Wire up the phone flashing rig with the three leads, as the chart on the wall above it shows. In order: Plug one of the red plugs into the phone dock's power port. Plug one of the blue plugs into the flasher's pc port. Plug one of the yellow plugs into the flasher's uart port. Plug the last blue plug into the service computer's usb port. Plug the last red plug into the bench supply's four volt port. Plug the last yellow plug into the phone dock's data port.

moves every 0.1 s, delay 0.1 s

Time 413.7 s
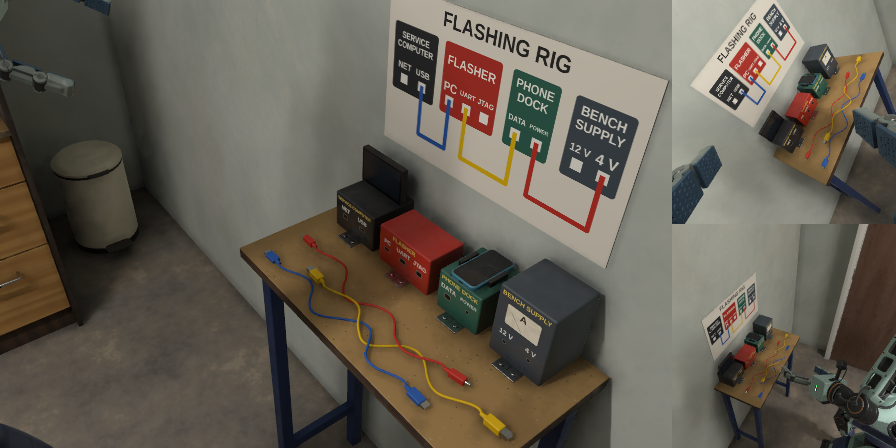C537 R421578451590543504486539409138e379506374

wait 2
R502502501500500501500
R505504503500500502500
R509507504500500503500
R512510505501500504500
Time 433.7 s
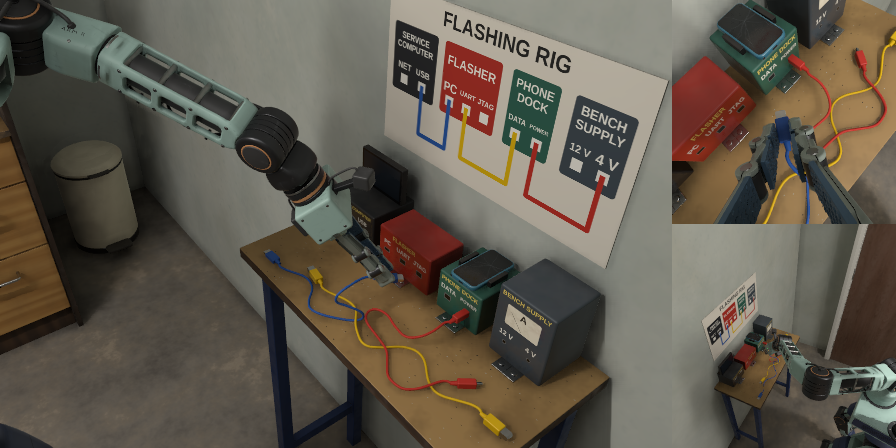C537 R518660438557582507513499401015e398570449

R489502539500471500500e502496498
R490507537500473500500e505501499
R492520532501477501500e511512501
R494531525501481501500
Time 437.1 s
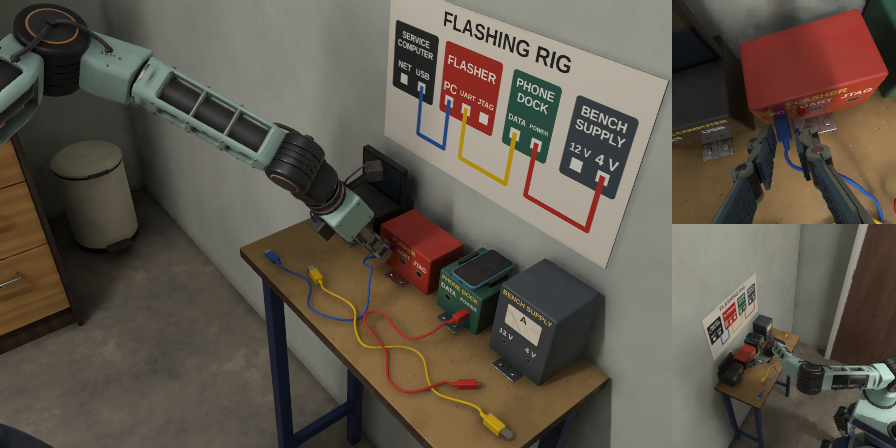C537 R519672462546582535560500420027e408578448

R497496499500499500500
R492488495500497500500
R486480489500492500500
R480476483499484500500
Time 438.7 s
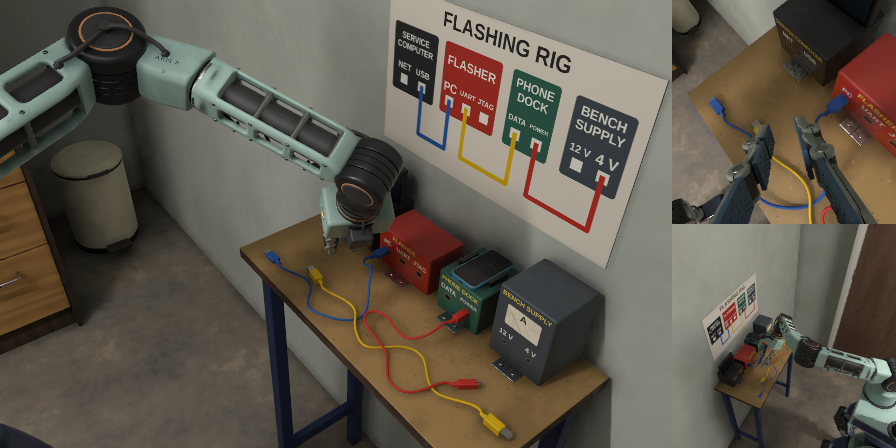C537 R504661451487583555597500523027e433576434

R490515490500477500500
R490517491500482500500
R493513493500488500500
R497506497
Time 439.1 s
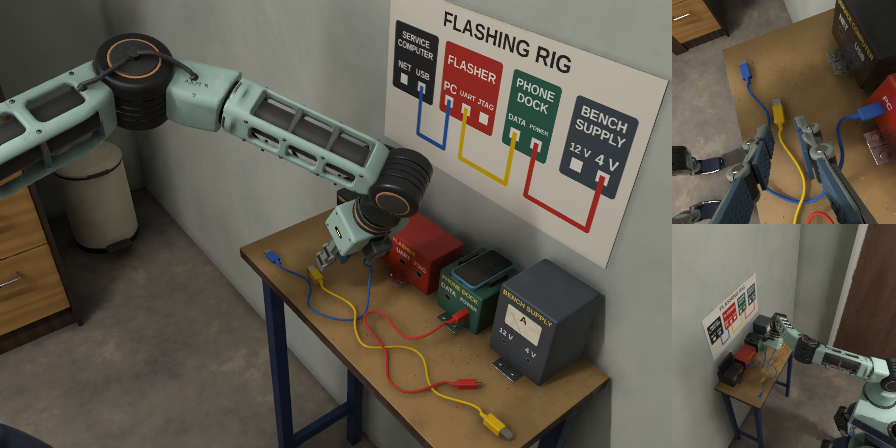C537 R500667447469583547583500555027e440582430

hold
hold
hold
R496505505500504500496
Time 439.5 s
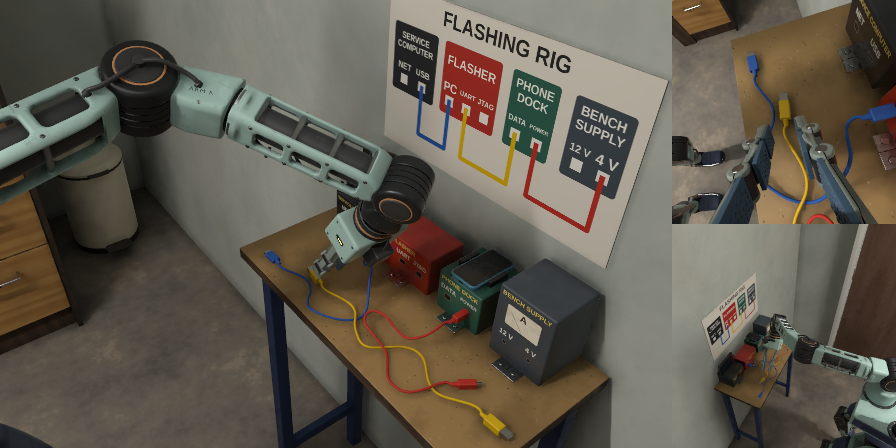C537 R500668446467583545581500559027e441583430

R492511511500508500500e488502511
R488518517500509500500e483506515
R488523517500508500500
R491521512500505500500
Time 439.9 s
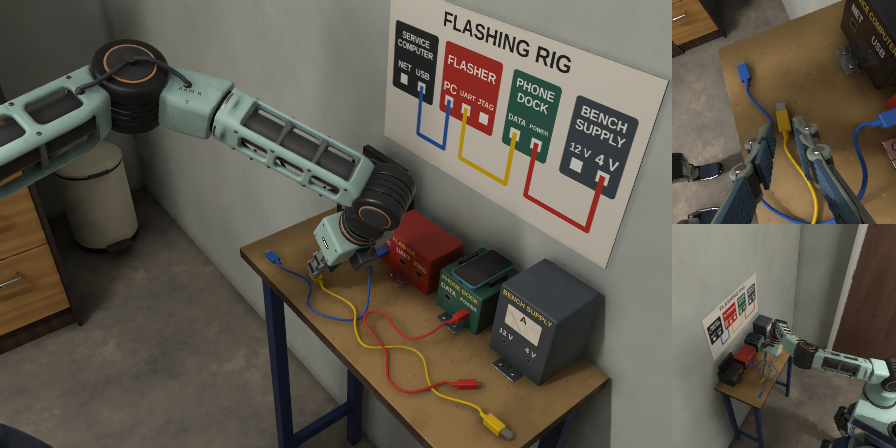C537 R496674451472583549587500550023e436585433

R497513506
R502506504
R505502504
R504501502
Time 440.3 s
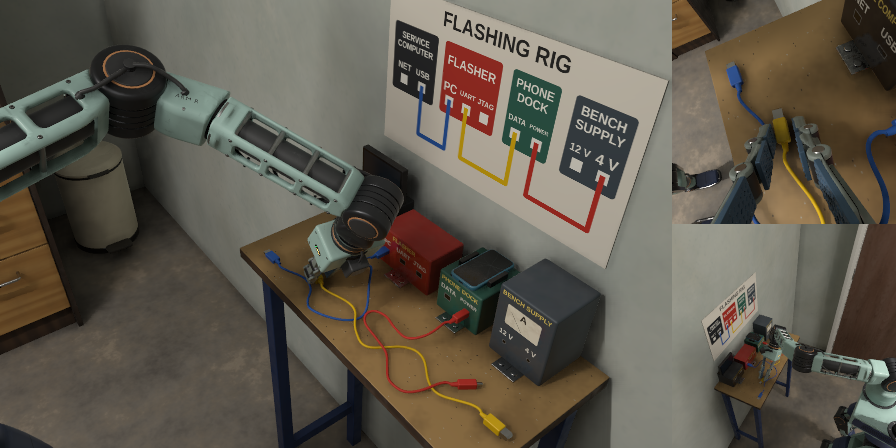C537 R495679454473583550588500547023e434587435

R503502501
R501503501
R500503500
R500502500
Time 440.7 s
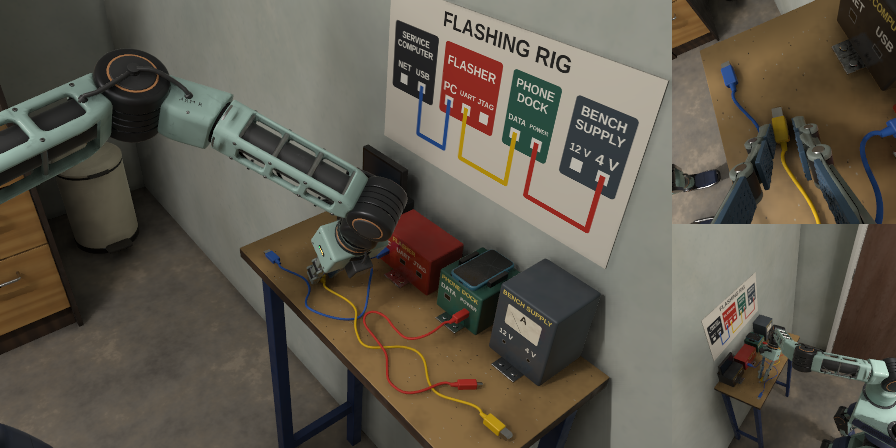C537 R496680455473583550588500547023e435588435

hold
R500502500500500500477
hold
hold
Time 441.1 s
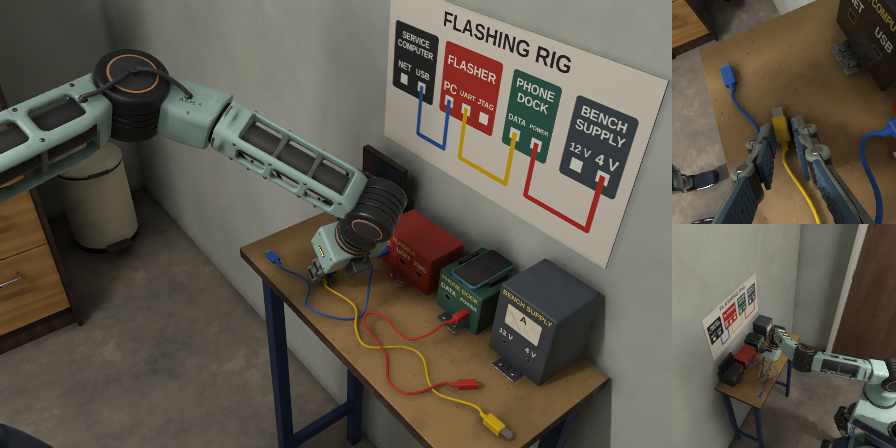C537 R496680455474582550588499547017e435588435

hold
hold
hold
hold
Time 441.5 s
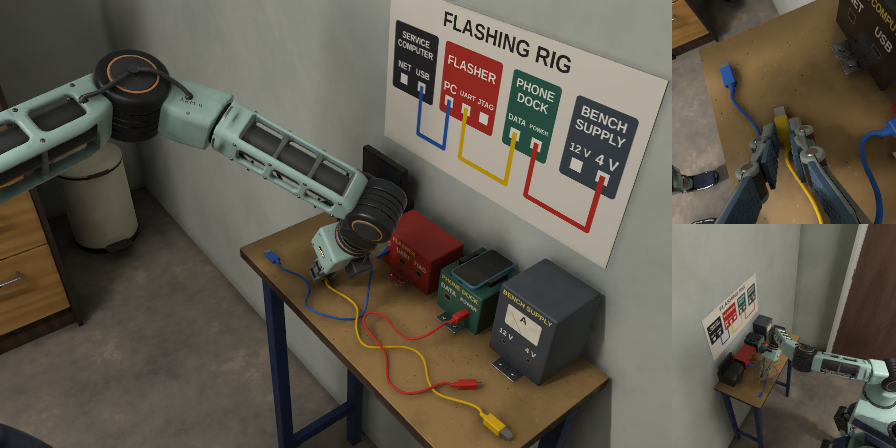C537 R496680455474582550588499547014e435588435

hold
R501489499499502500500
R505475499499505500500
R512459498500512500500
R517453496500519501500e491469500
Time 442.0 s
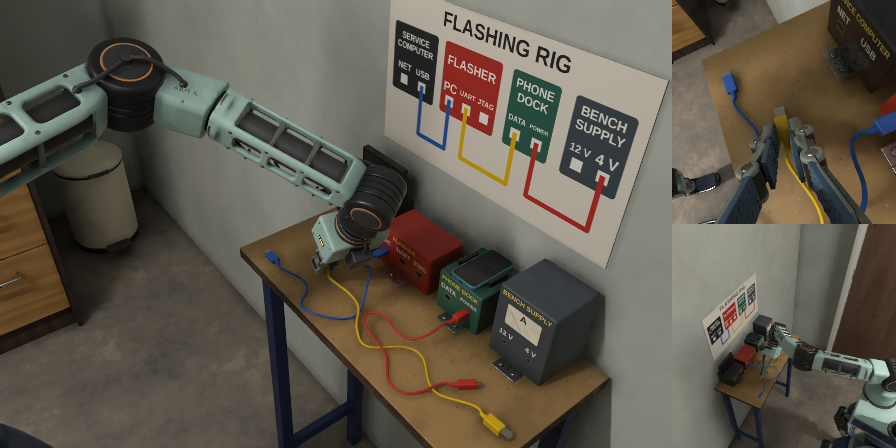C537 R498673455477583551591500542014e434585435

R517463495500524501500e487475503
R513482497499526501500e483484507
R511495498499527500500
R511499498500528500500
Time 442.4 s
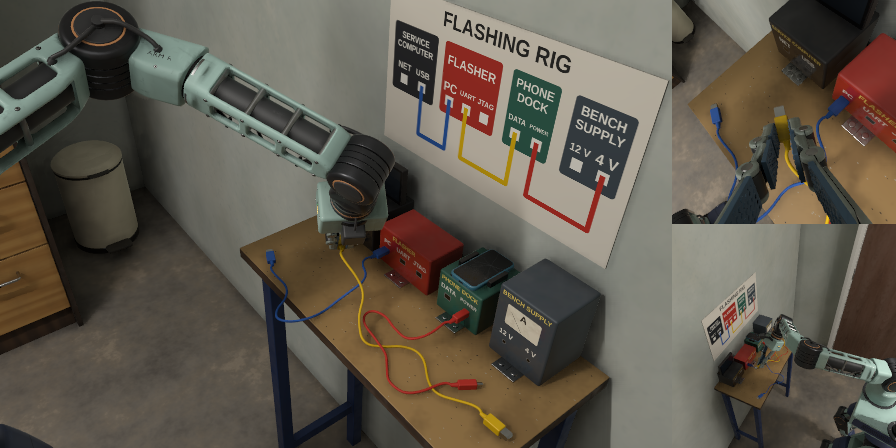C537 R504660453496583556600501506014e429574436

R509500497500527500500
R509500497499527500500
R510500497499528499500e474496512
R510501497499528499500e473498512
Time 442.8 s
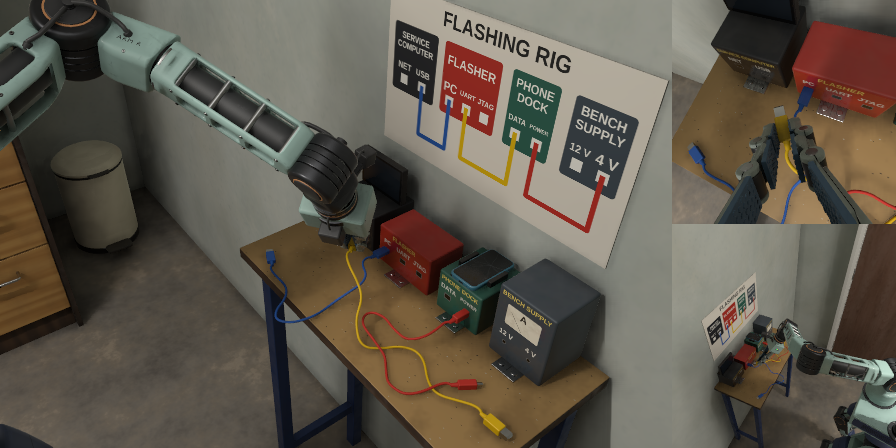C537 R509660451519583553594501465014e420569440

R510503497499528500500e475501511
R511507497500526500500
R514521496499523499500
R516532496499520499500
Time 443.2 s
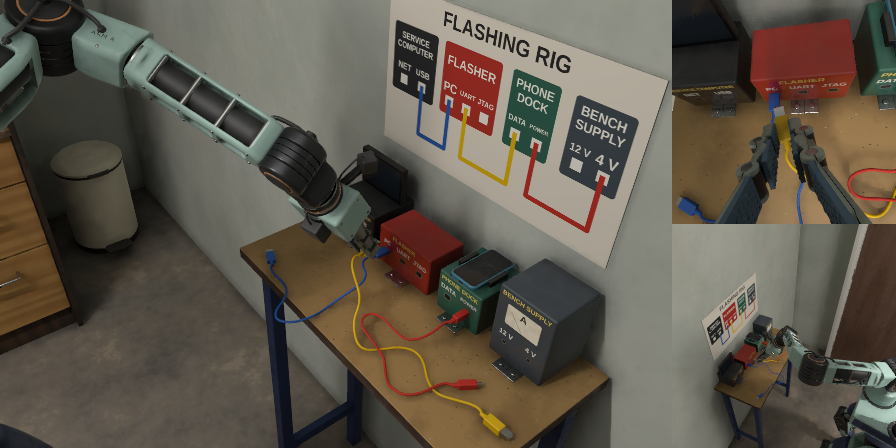C537 R514663450538583541572501431014e410570445

R514527499500513499500
R511517501500507499500
R505507501
hold
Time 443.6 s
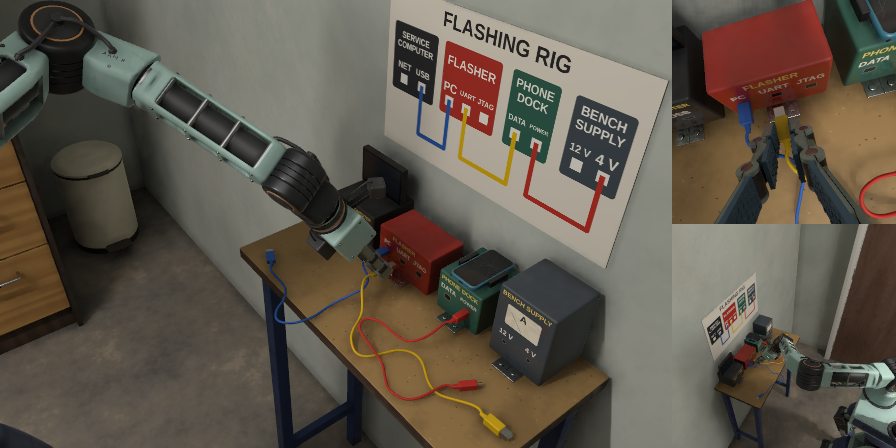C537 R519673450545583533559500420014e411577447

hold
R500500501500500500500
hold
R501500501
R504500503
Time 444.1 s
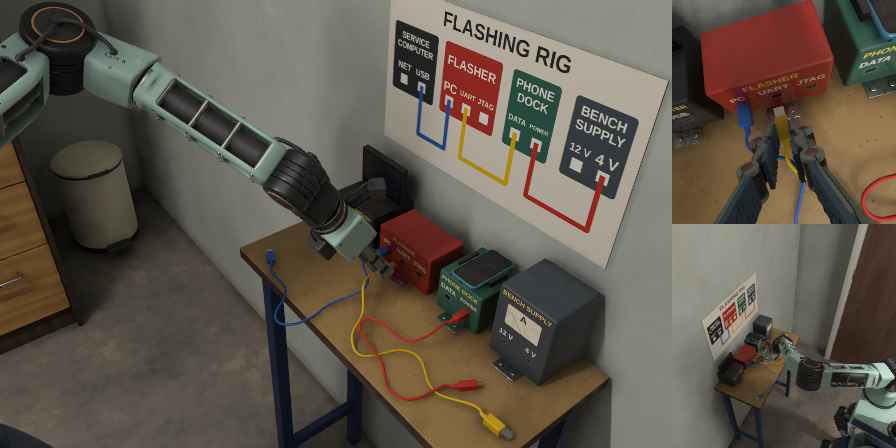C537 R519673450546583533559500419014e411577447

R506500504
R507500505
R506500504
R505500504
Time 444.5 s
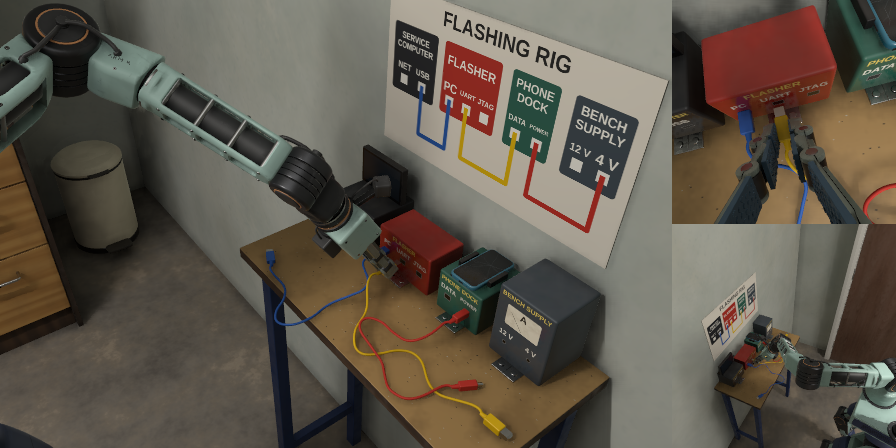C537 R522673452545583533559500420014e413578446

R505500504e500505501
R507500506
R510500508
R511500509
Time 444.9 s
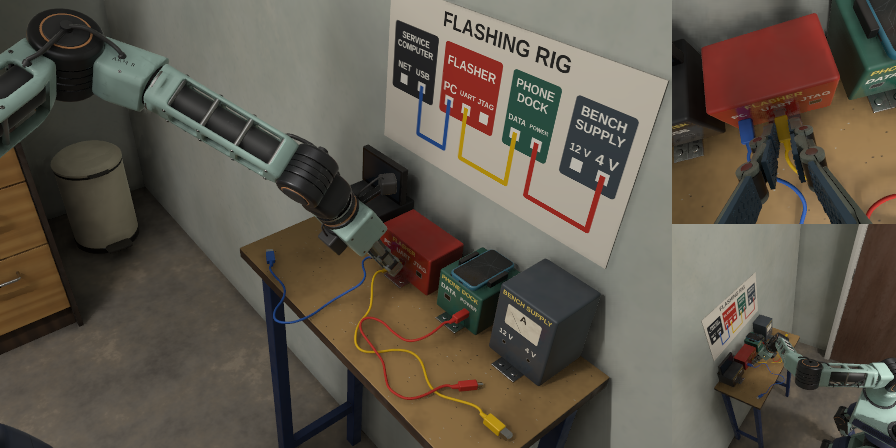C537 R524673453545583533559500419014e413579446

R510500508
R508500507
hold
hold
R507500506
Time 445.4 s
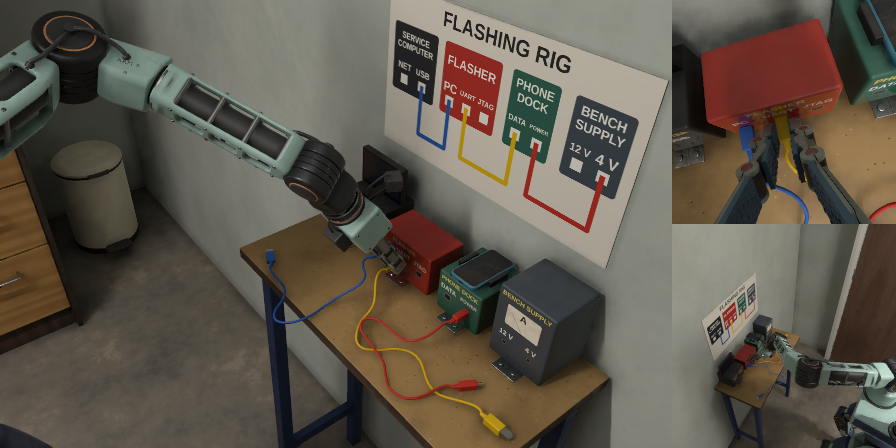C537 R525673454544584533559500420014e415580446

R503500503
R499500500
R498500500
hold
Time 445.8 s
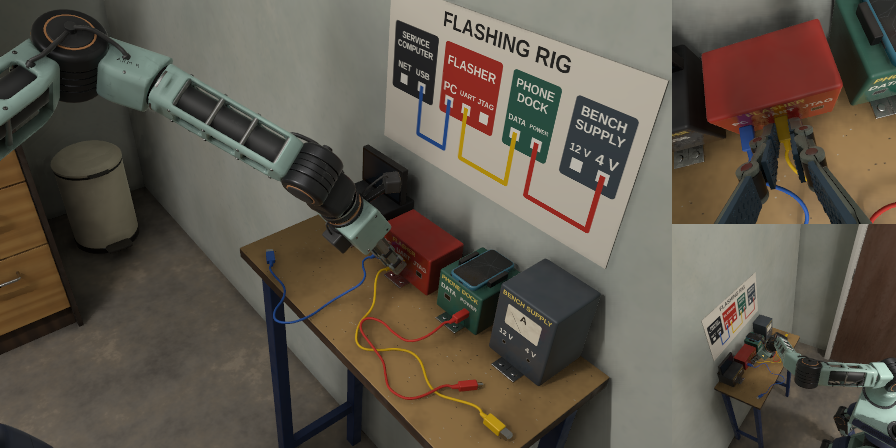C537 R525673454546583533559500419014e414579446

hold
R499500500500500500514
R499500500500500500512
hold
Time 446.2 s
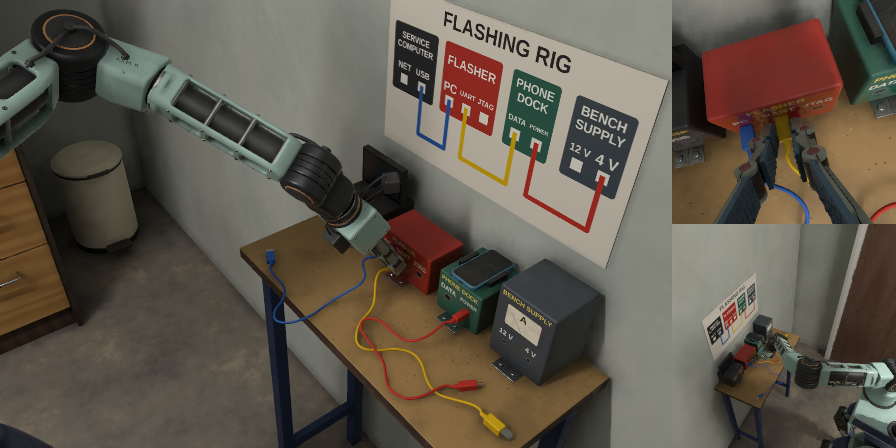C537 R525673454546582533559500419021e414579446

hold
R496494498500499500500
R489485495500497500500
R478477495500492500500
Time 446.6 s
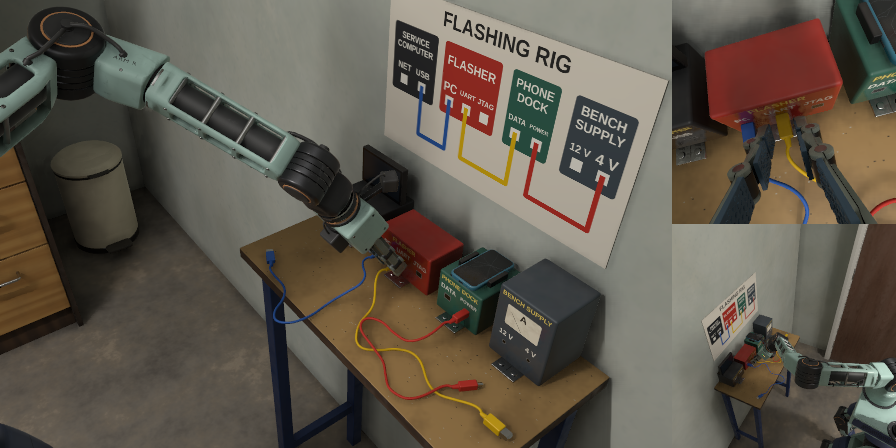C537 R523671453545582534560500420026e413579446

R465474496500484501500e483477500
R457479499500477501500
R457489503500473501500
R459498507499472501500
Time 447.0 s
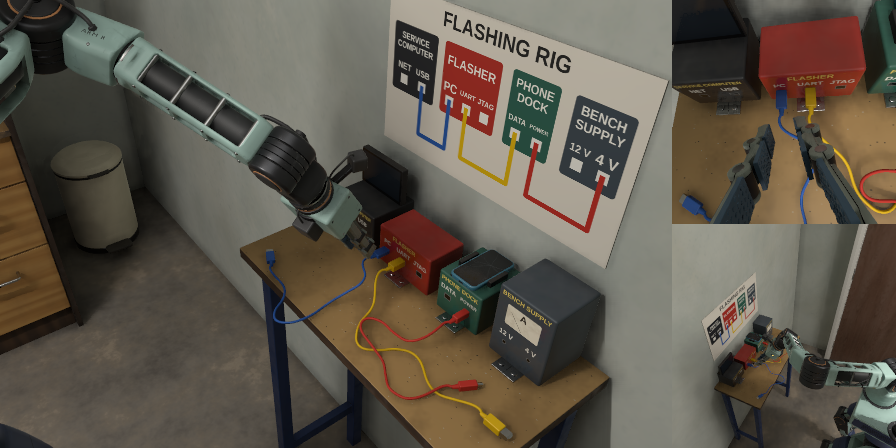C537 R508661452536582544578500438026e407569446

R460501508499471501500
R460501508500471501500e501498499
R460501506500472501500e500500500
R460503506500472501500e501502500
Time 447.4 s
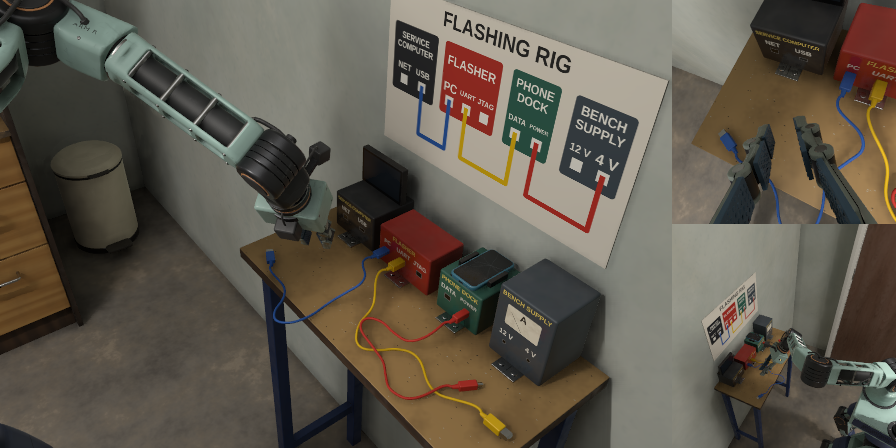C537 R491661456515583554597499475026e406566445

R461508507500472501500e502505501
R467514506499476501500e501509503
R475518504499482501500
R485515502500489501500
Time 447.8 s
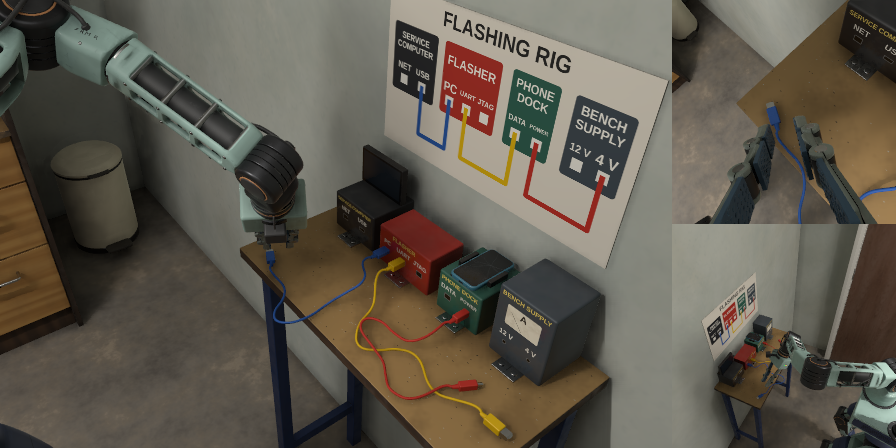C537 R475665459494583555599499513026e405568446

R494508500
R499502500
hold
hold
R500506507500501500500
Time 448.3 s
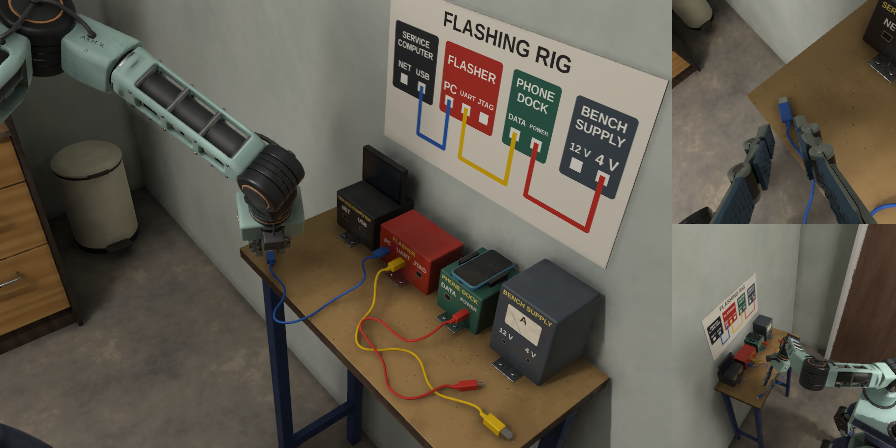C537 R473668459489583554598500519026e406571447

R499513515500502500500
R497521519
R497525518500501500500
R498522512
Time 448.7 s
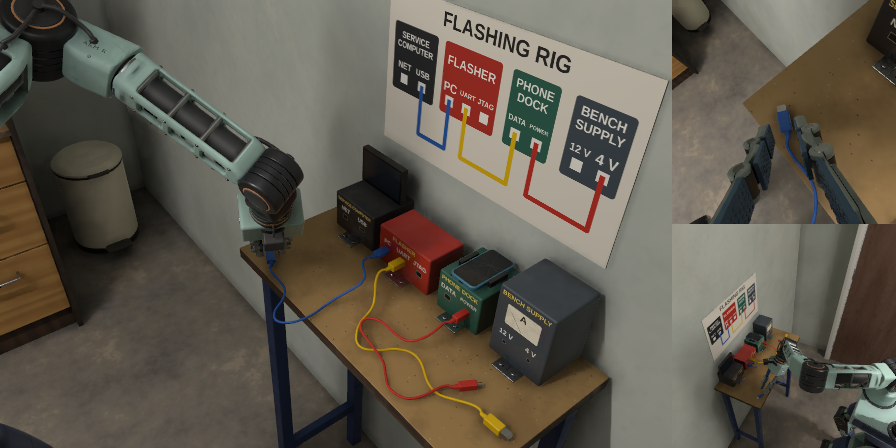C537 R472675465490583554598500518026e405575448

R499514505e499512503
R500506501
hold
hold
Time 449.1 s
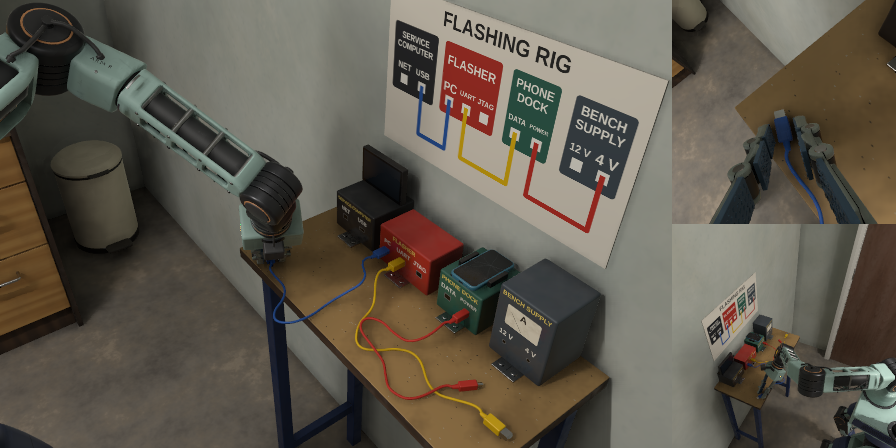C537 R472680467490583555599500517026e405578449

R500501500500500500474
hold
hold
hold
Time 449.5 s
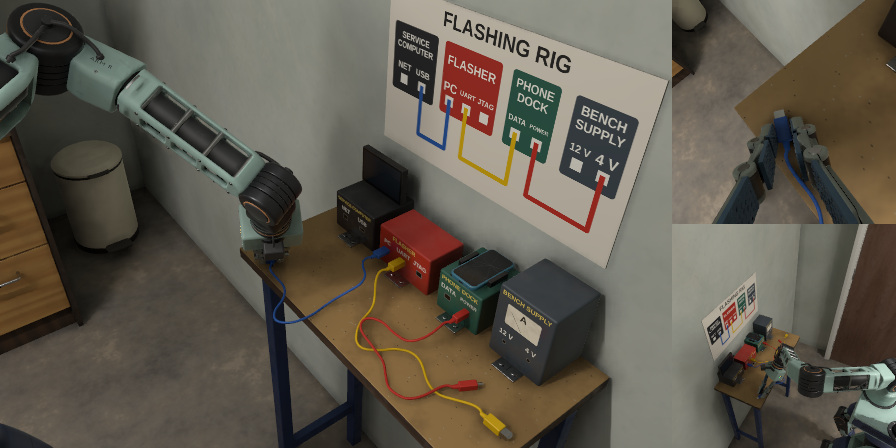C537 R472680467491583555599500517016e405578449

hold
hold
hold
hold
R503490501500503500500
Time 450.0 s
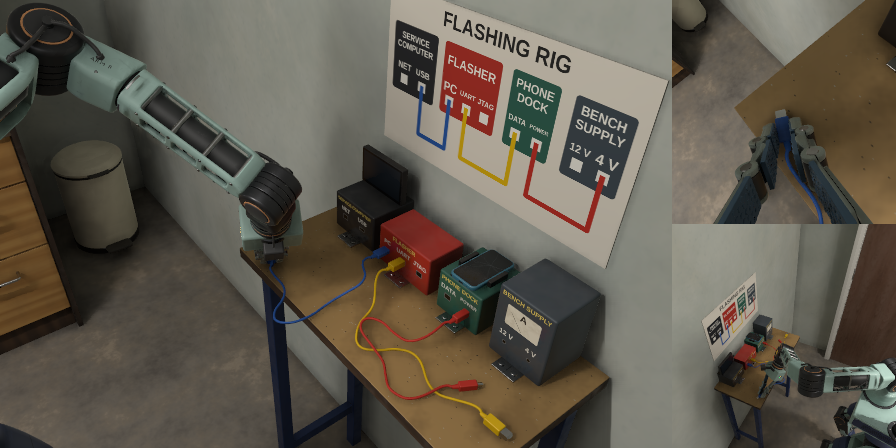C537 R472680467491583555599500517015e405578449

R509479502500507500500
R518473504500514500500
R524475505500521500500
R525485505500526500500
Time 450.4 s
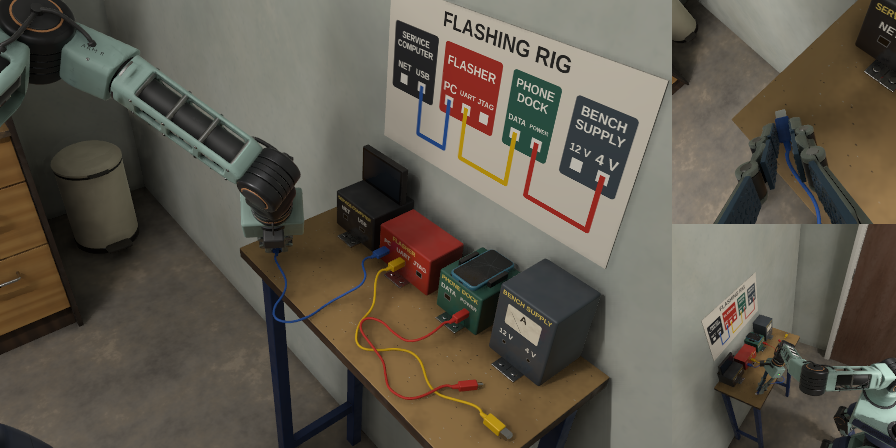C537 R476673468497583556600500506015e403573448

R523495505500528500500e483497503
R522500505500528499500
R522500504500528499500
R522500503500528499500
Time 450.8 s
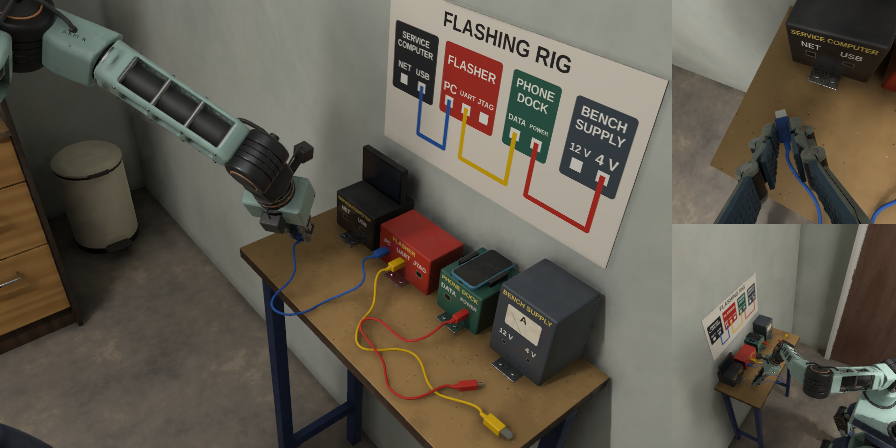C537 R486669470518583553594501466015e398570449

R522501503500528499500
R525503505500527499500e491505503
R526506506500525499500e495511504
R521508506499517500500
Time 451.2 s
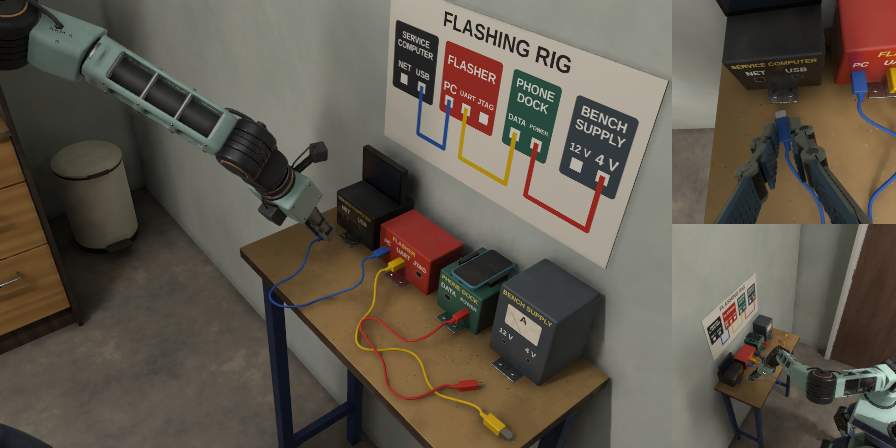C537 R498670472540583539569501428015e393571450

R514507506500509500500
R508503503
R503501501
hold
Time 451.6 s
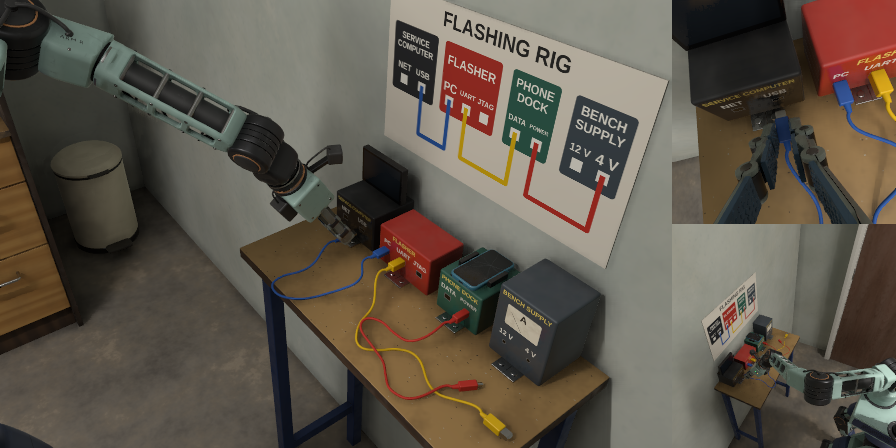C537 R504672474545583534559501420015e395573450

hold
R502500501
R505500503
R507500504
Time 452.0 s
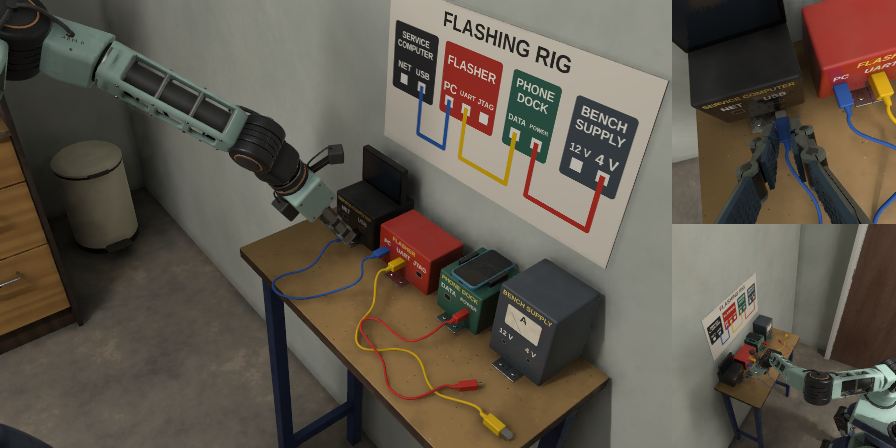C537 R504672474545583534560501420015e395573450

R507500505
R505500504
R504500504
R506500504
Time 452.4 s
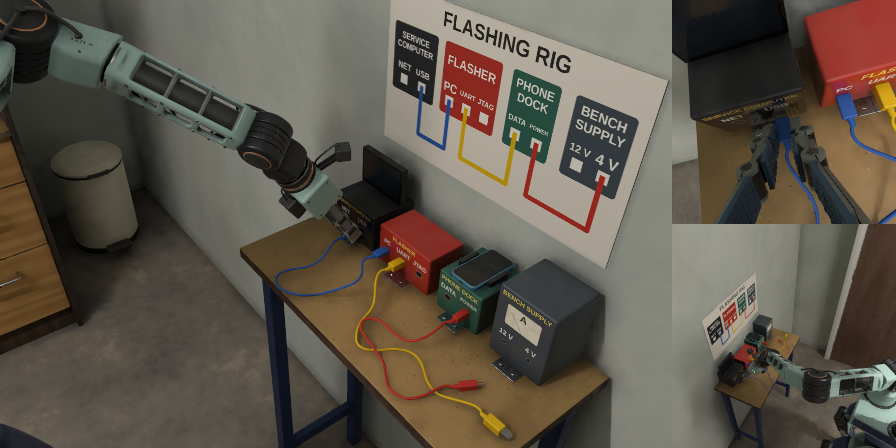C537 R507672476544583534560501420015e397574450

R508500506
R510500507
R510500508
R508500506
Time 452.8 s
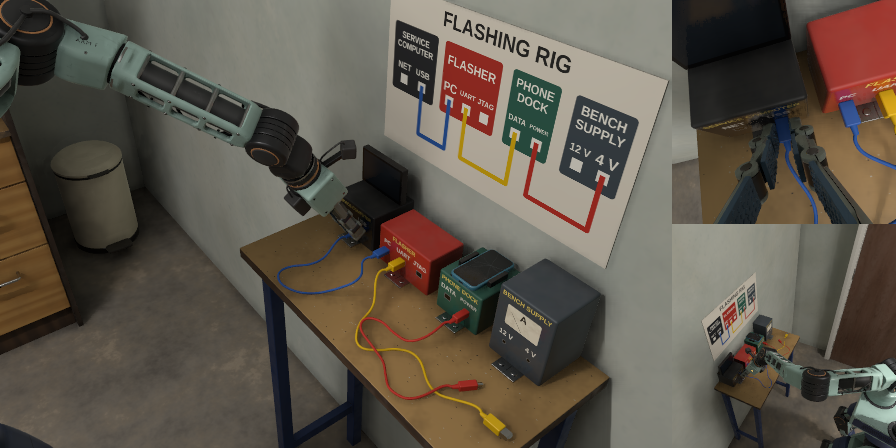C537 R508672477543584533560501420015e399575450

hold
R508500506
hold
R507500506
R503500502
R499500499
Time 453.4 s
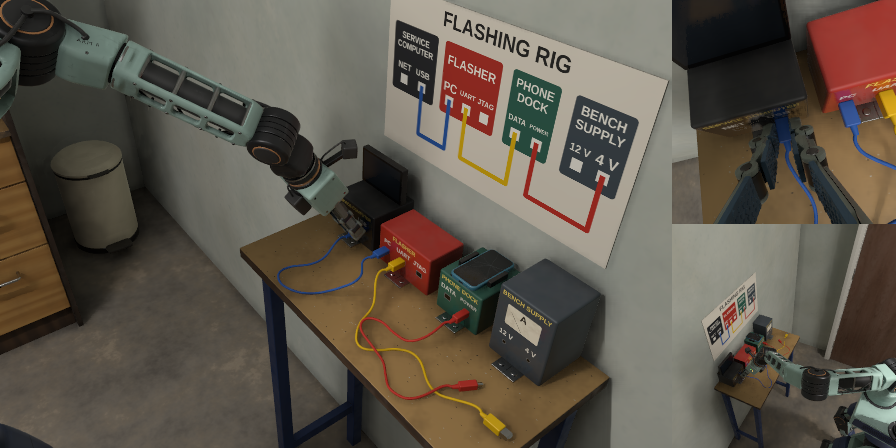C537 R508672477543584533560501420015e400575450

R498500499
hold
hold
R499500499500500500514
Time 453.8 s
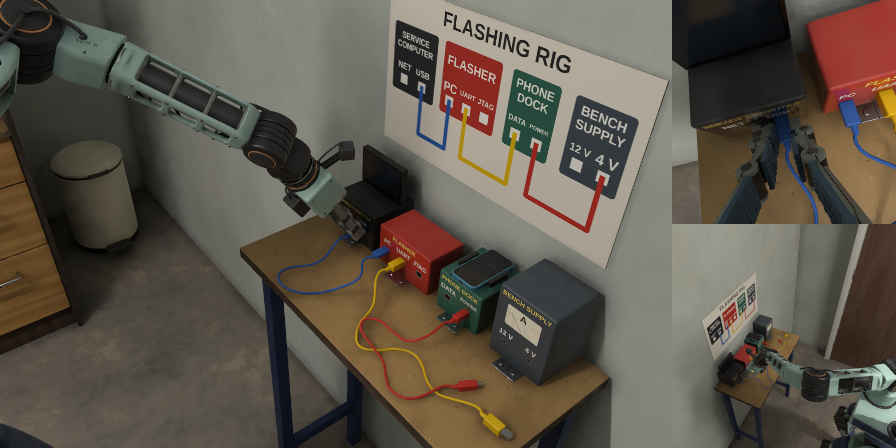C537 R508672477545583534560500420015e399575450

R499500499500500500512
hold
hold
R498495497500500500496
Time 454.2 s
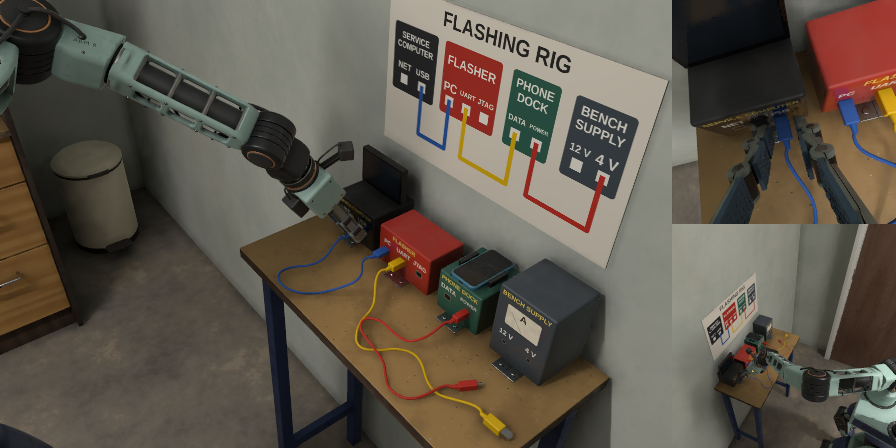C537 R508672477545583534560500420027e398575450

R495487492e491490499
R495479480499503500500e489485498
R500475464499506499500e491481496
R509479452500508499500e501482494
